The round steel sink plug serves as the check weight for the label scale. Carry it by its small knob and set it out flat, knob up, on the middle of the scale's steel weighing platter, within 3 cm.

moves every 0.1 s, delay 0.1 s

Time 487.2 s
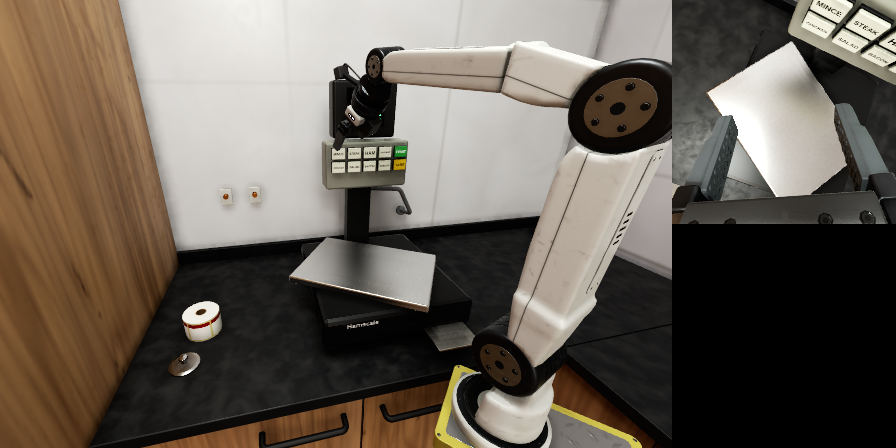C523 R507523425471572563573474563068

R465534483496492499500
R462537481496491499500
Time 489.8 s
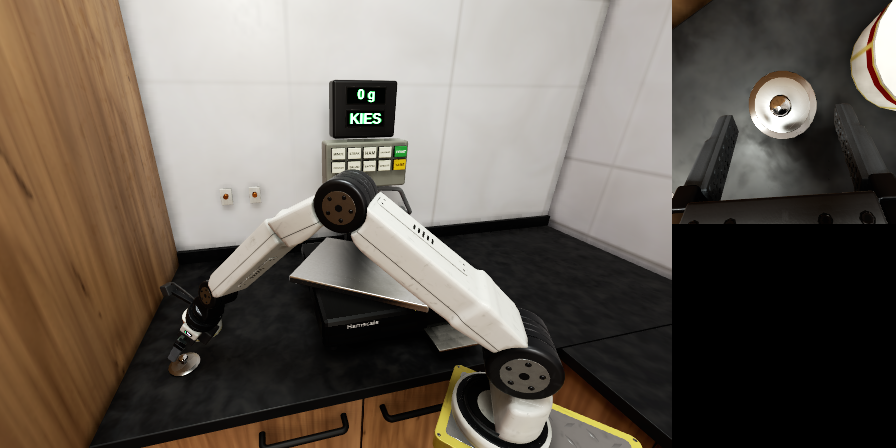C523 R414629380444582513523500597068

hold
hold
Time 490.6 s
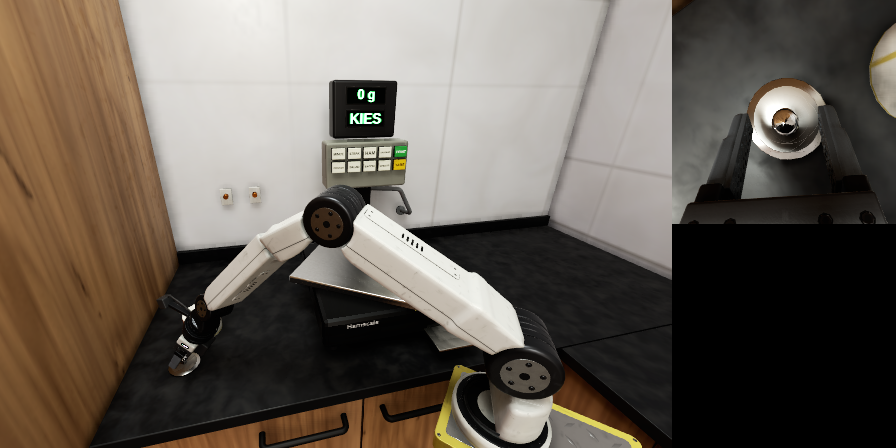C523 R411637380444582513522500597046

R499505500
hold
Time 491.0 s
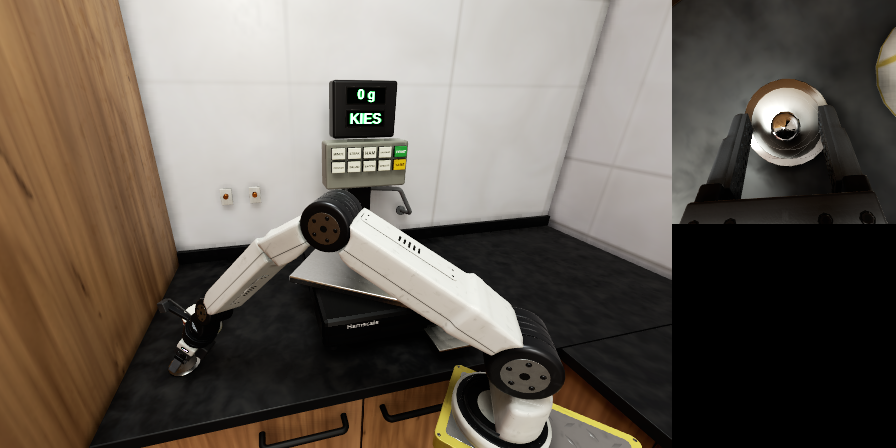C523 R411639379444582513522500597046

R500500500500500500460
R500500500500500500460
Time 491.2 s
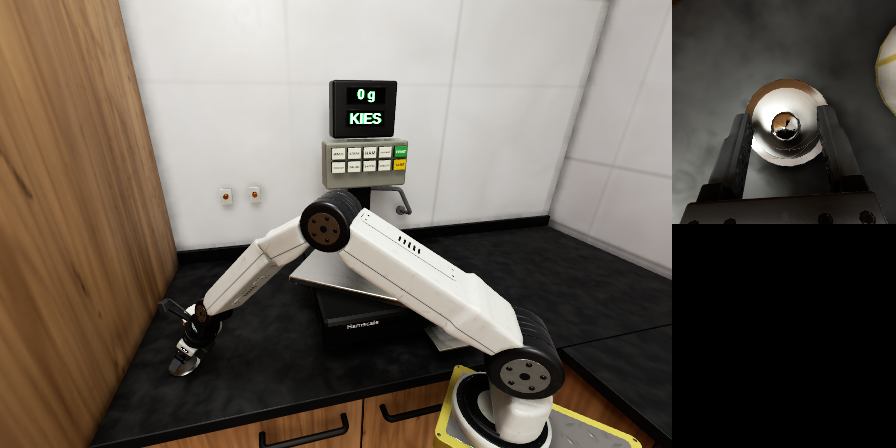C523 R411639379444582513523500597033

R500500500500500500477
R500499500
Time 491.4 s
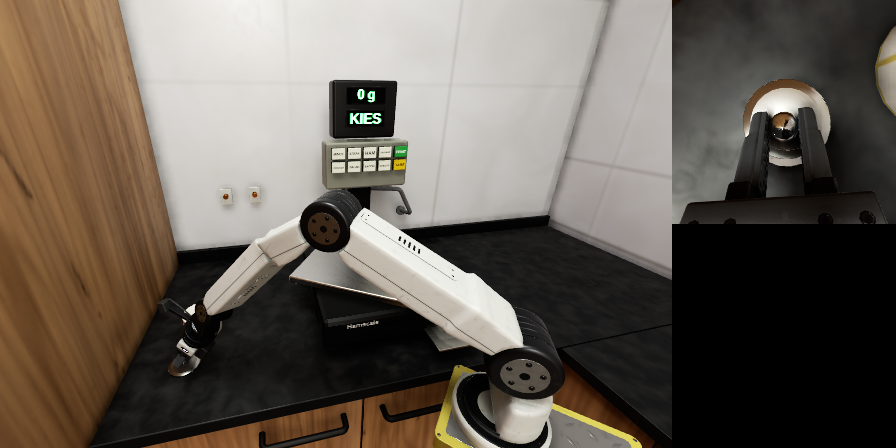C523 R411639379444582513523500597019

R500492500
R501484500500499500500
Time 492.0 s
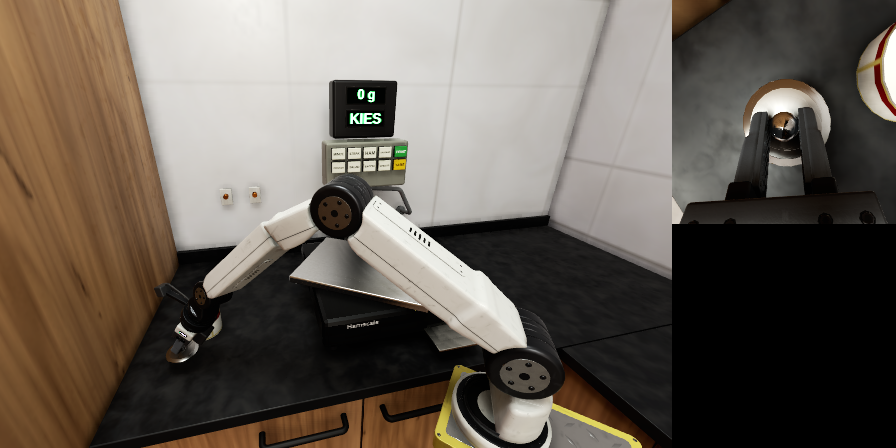C523 R412627380444582512522500598019

R502488502
R501496501
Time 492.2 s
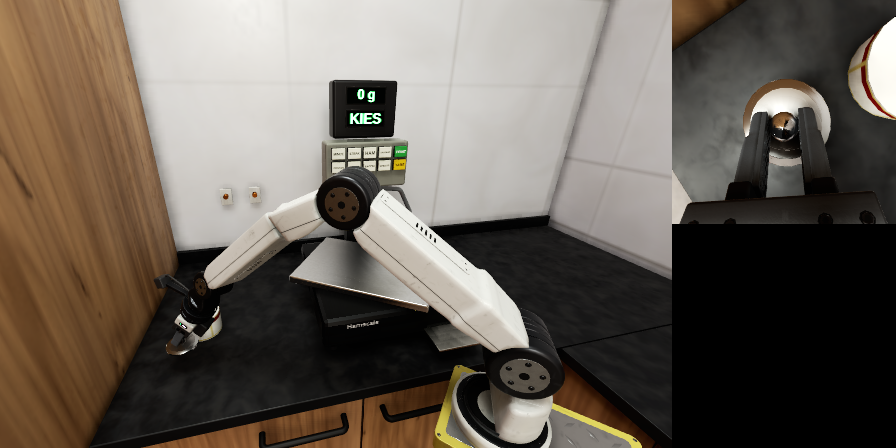C523 R413623380444582512521500598019

hold
hold
R505493502
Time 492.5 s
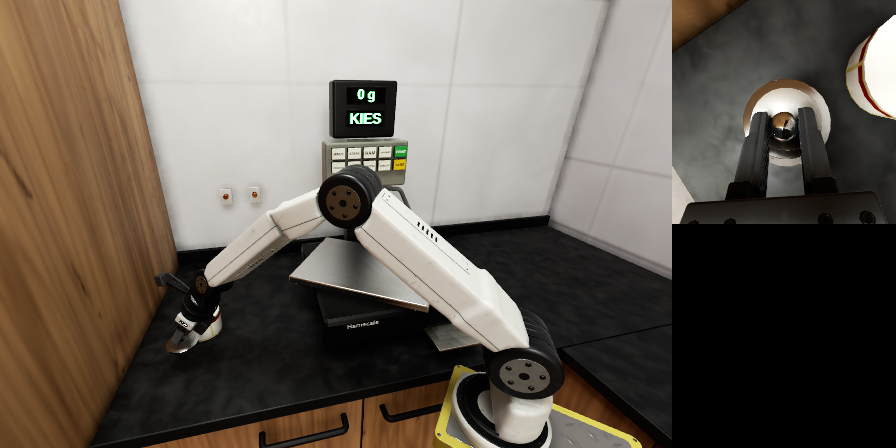C523 R413623380444582512522500598019

R511485505500501500500
R518474510500503500500
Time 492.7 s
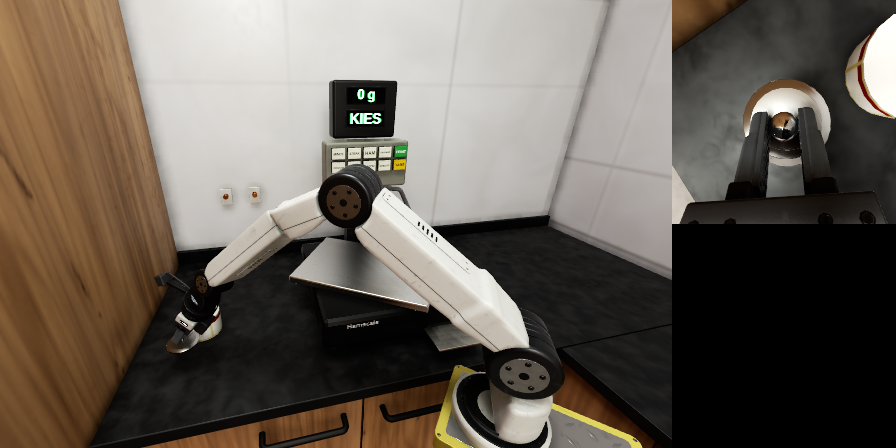C523 R414622381444582512521500598019

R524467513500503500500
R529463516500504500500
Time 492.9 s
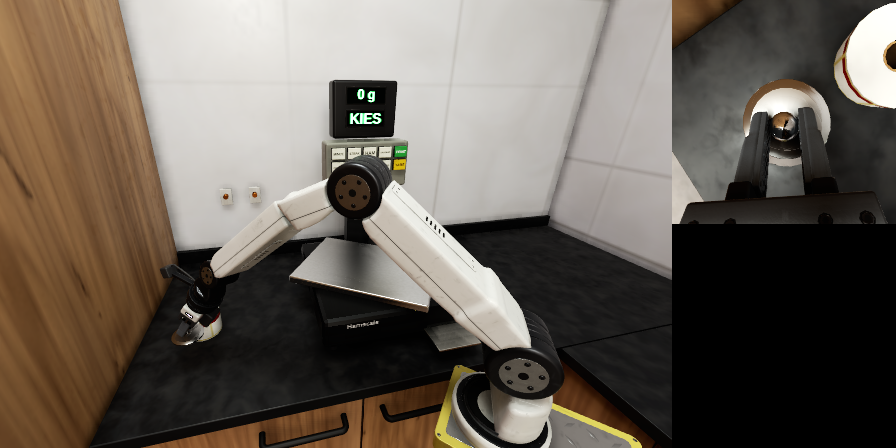C523 R417617383444582513523500597019

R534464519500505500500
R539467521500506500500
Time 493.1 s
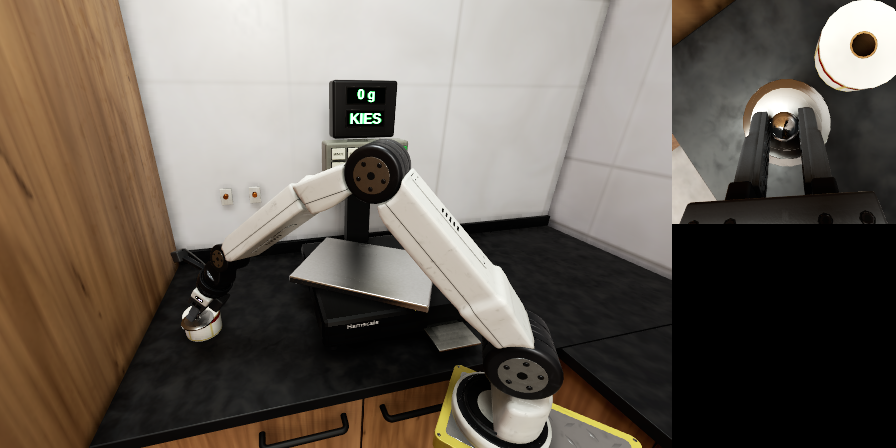C523 R423609386444582515526500597019

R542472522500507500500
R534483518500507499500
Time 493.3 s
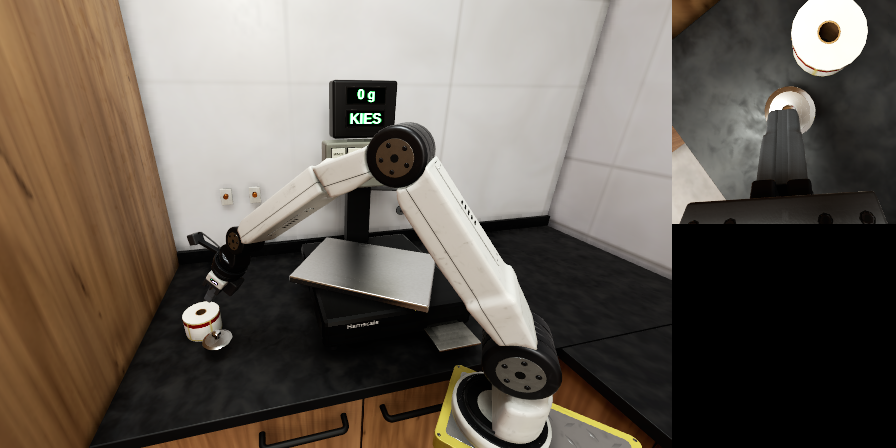C523 R431601390445582517530500595000

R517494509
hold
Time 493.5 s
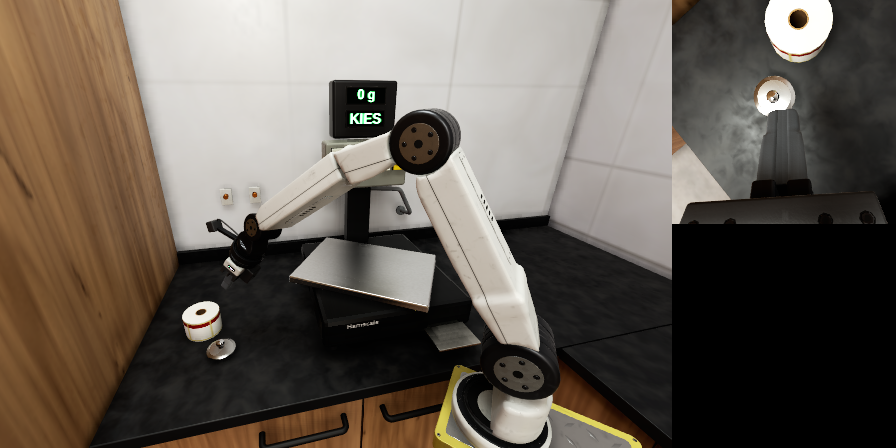C523 R439597394446582520535500594000

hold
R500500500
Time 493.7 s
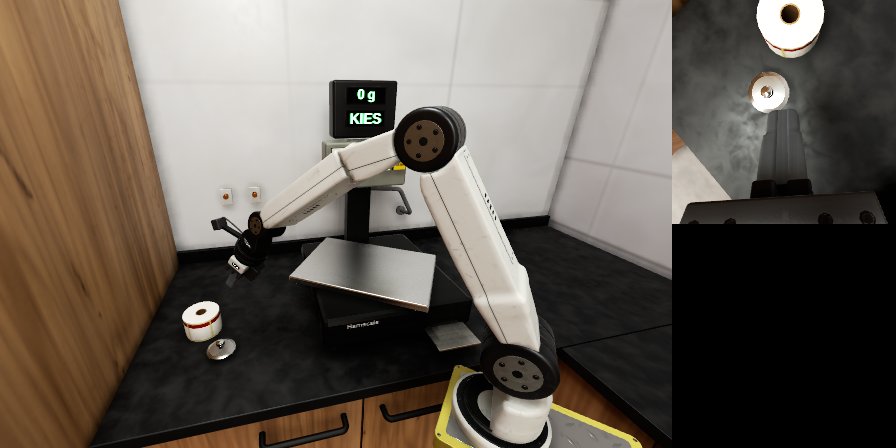C523 R440597395447582521536500593000

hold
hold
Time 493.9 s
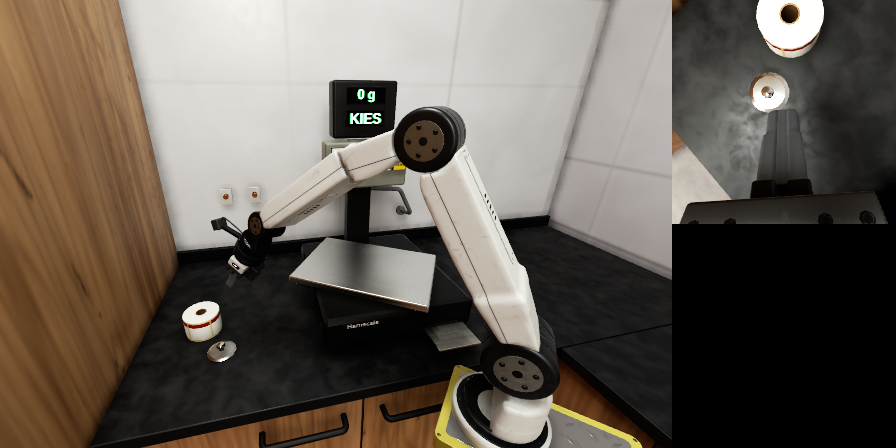C523 R440597395447582521536500593000

R498507499500500500540
R495516497500500500540
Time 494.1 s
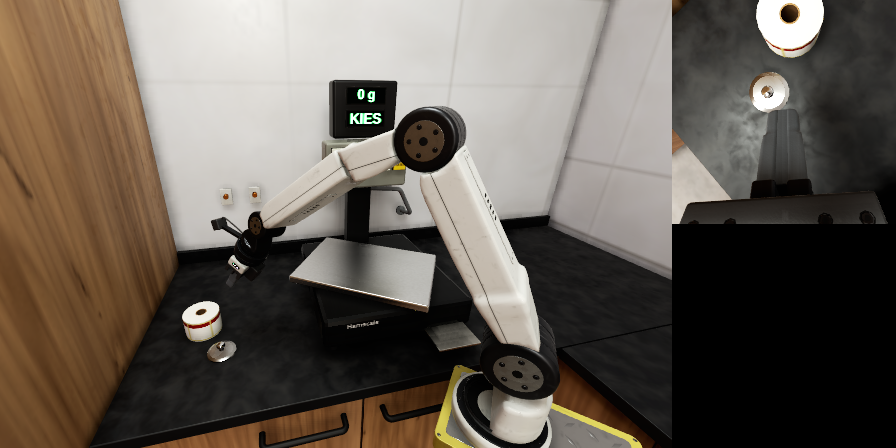C523 R440597395447582521536500593000

R493526494500499500540
R490533493500499500540
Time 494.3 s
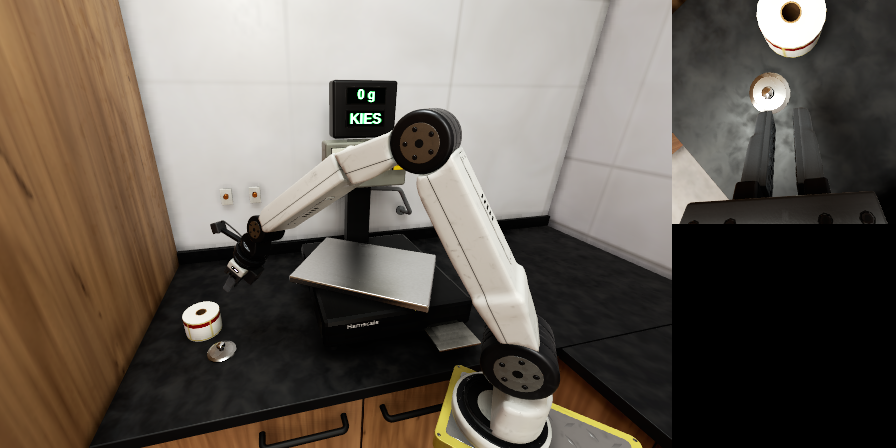C523 R439600394447582520536500593024

R488541492499499499527
R487545491
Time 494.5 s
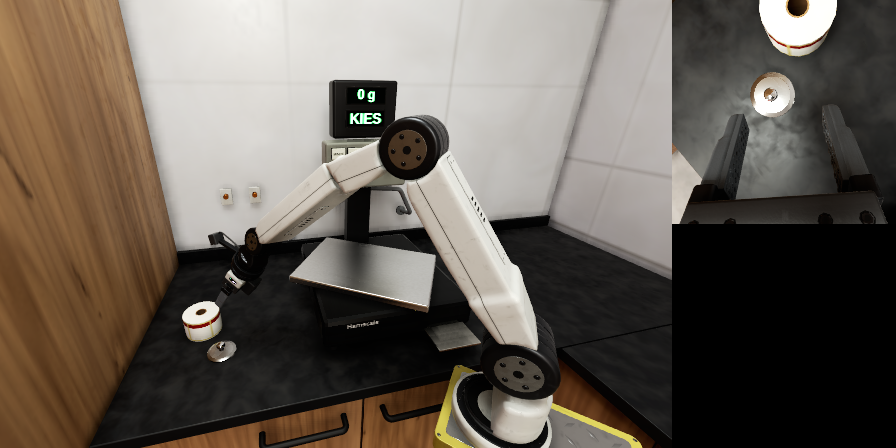C523 R437607393447582520535500594062

R489542492
R490536493500500499500
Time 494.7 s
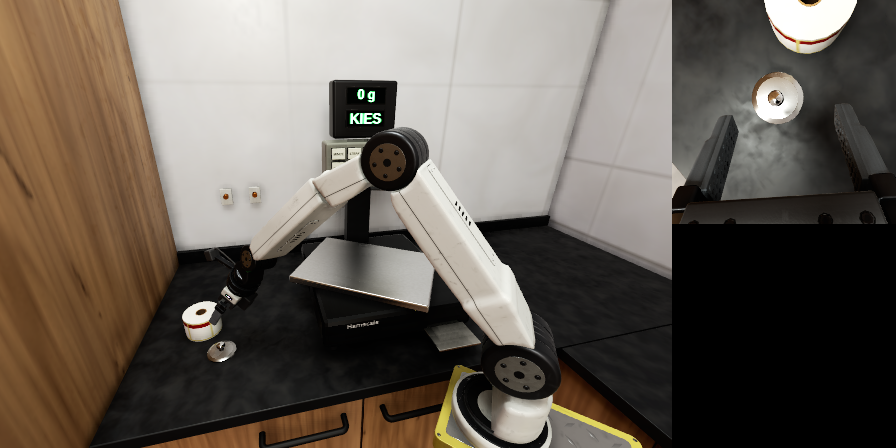C523 R435617391447583519535500594068

R492527495
R495518497
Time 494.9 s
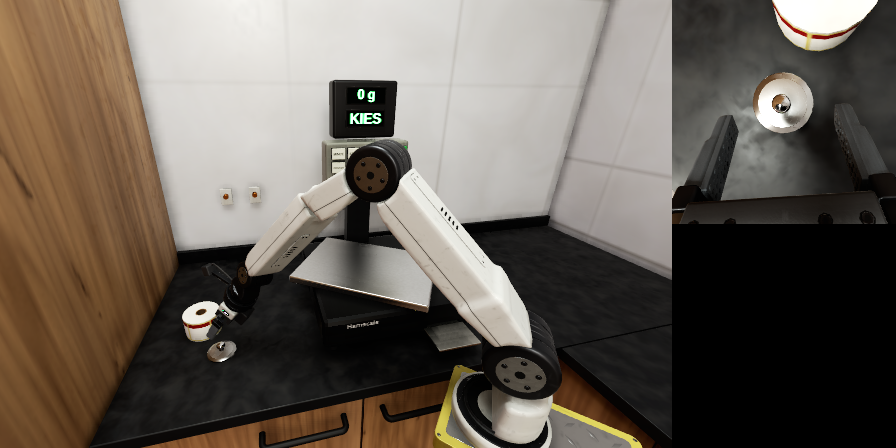C523 R432624389448583519535500594068

R498509498
hold
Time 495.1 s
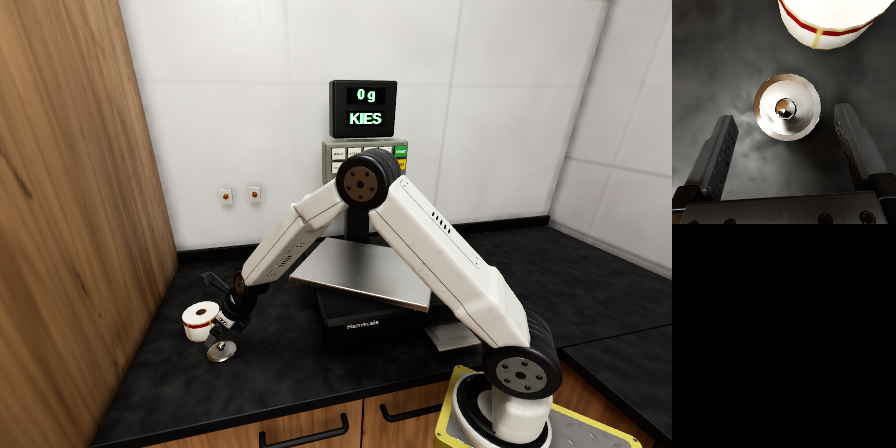C523 R431629389448583519535500594068

hold
hold
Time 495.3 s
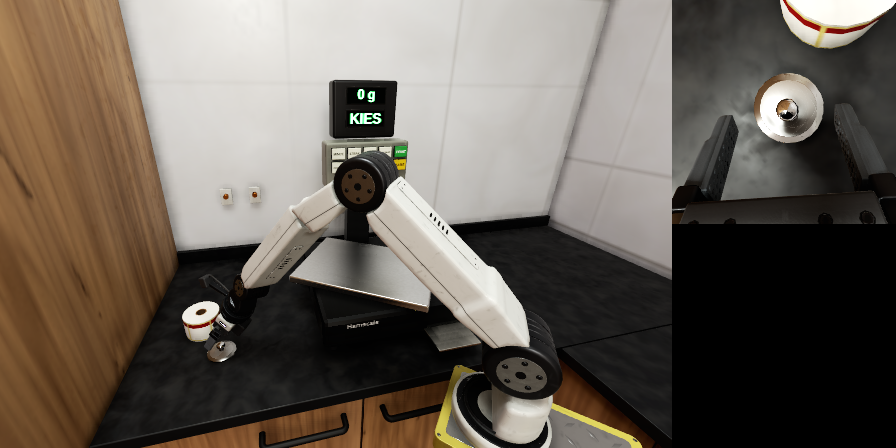C523 R431630389448583519535500594068

R498506501500501500491
R497513501500502500478
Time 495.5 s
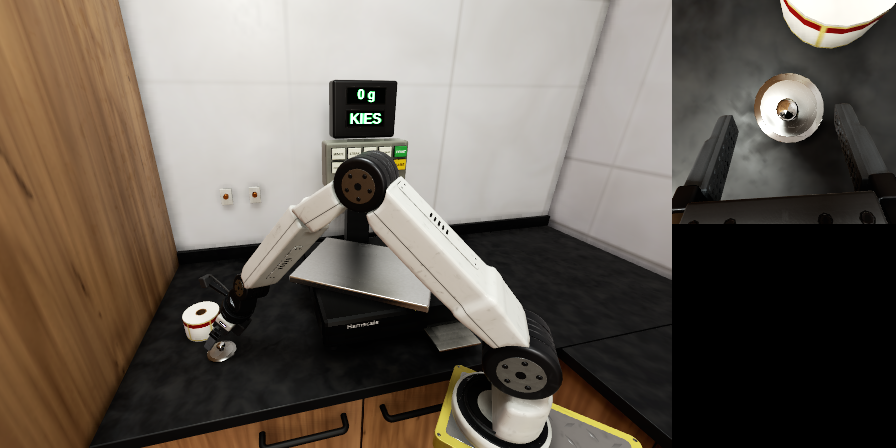C523 R431630389448583519535500594068

R496518501
R496518501500502500500
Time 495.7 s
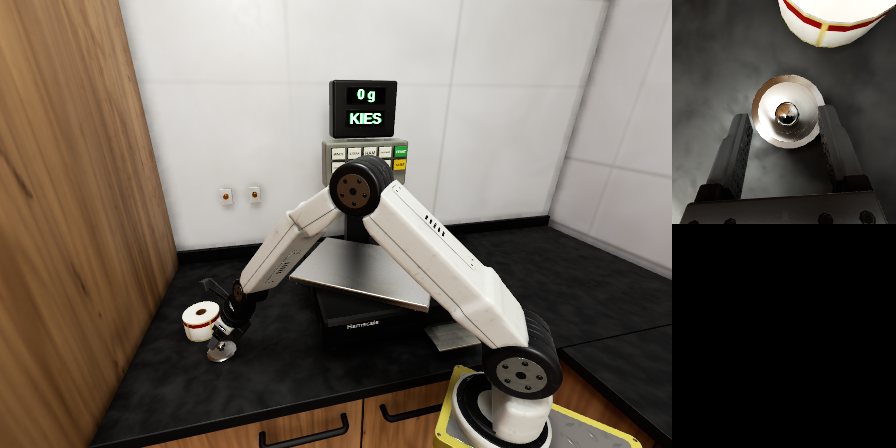C523 R430633389448583520536500593046

R498515501
R498510501
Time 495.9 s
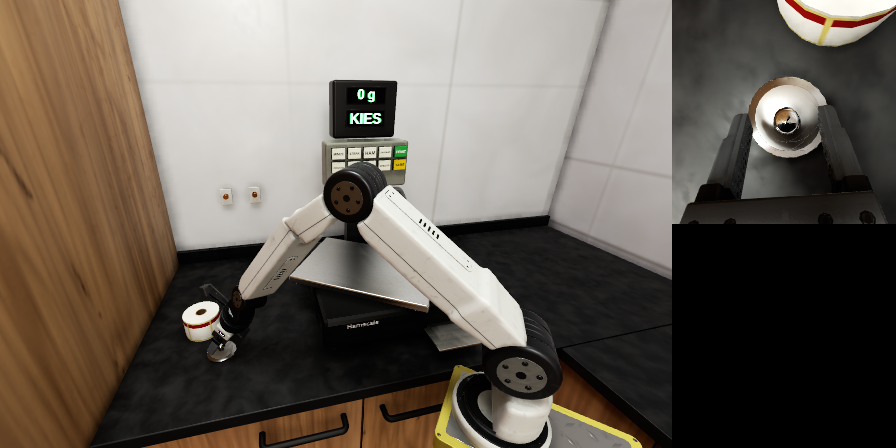C523 R430637389449583520537500593046

R499505501
hold
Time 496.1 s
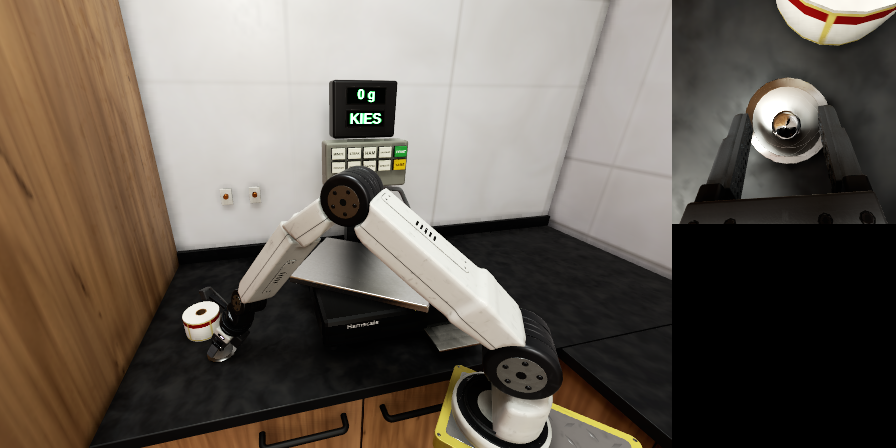C523 R429639389449583521538500593046

hold
R500500500500501500460
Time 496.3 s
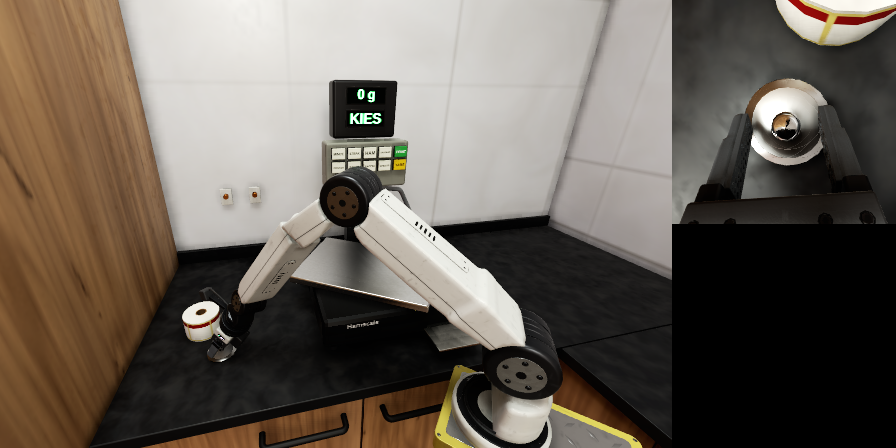C523 R429639389449583521537500593046

R500500500500500500460
R500500500500500500465
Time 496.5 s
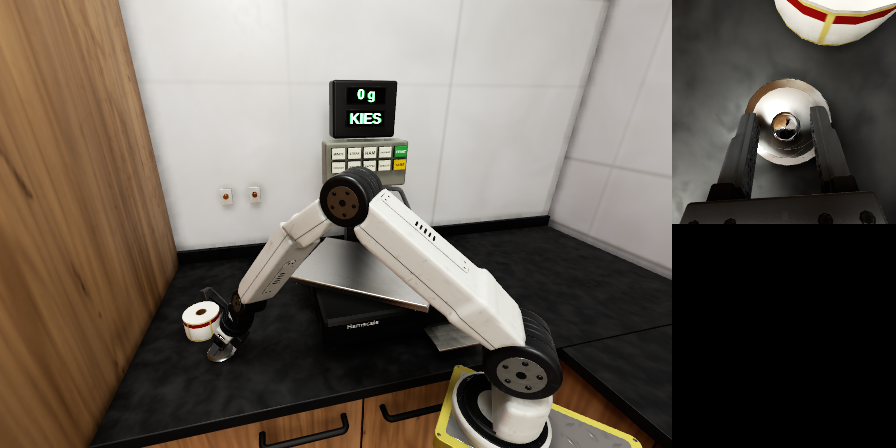C523 R429639389449583521538500592025

hold
R500499500
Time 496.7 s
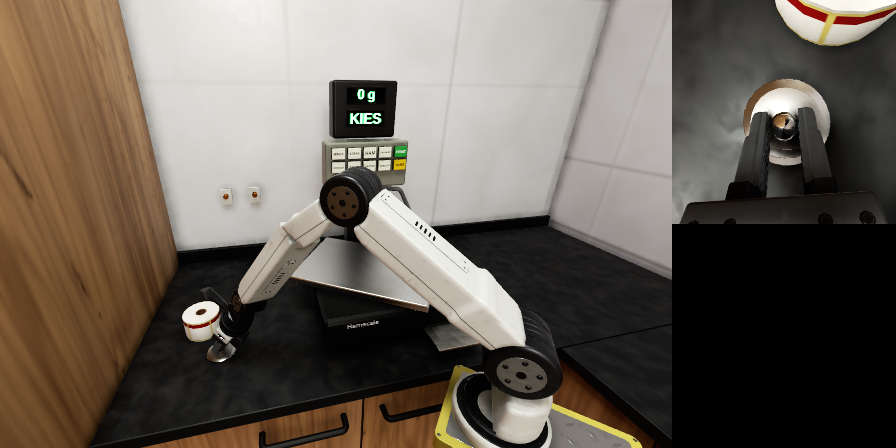C523 R429639389449583521538500593019

R500493500500499500500
R500485500500498500500
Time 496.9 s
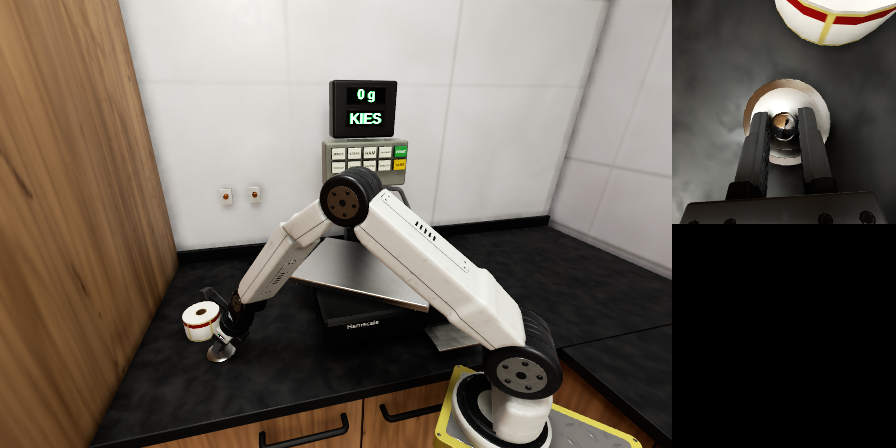C523 R429638389449583521538500593019

R500474500500497500500
R500466499500496500500
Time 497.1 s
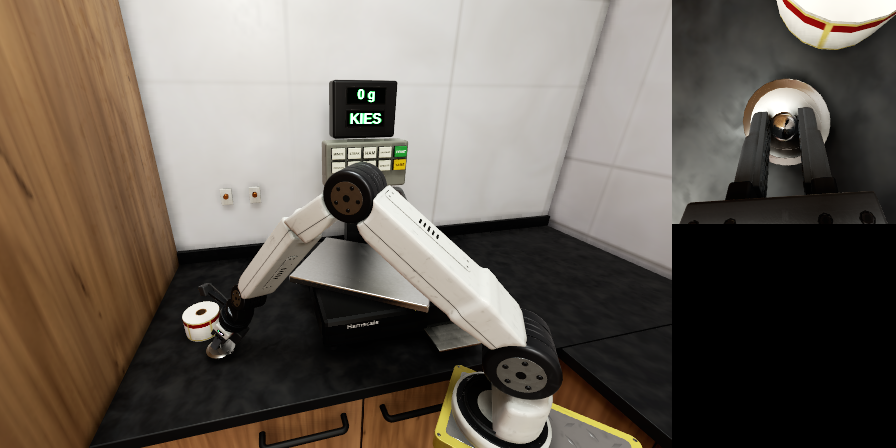C523 R429634389448583520536500593019

R500460499500496500500
R500460500500496500500
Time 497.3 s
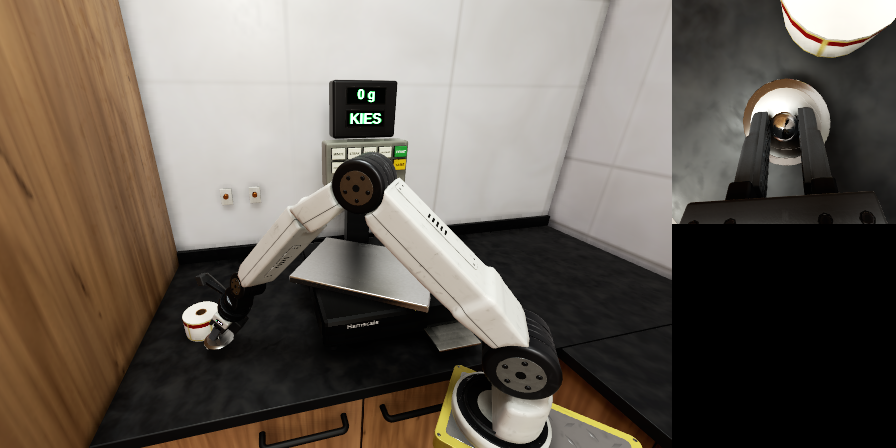C523 R429627389448583518533500594019

R500467500
R500477500500498500500
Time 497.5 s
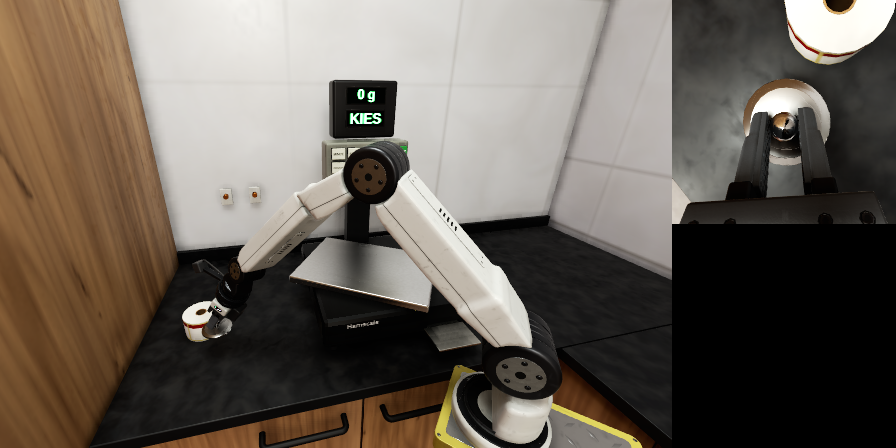C523 R429618389447583517531500595019

R499488500
hold
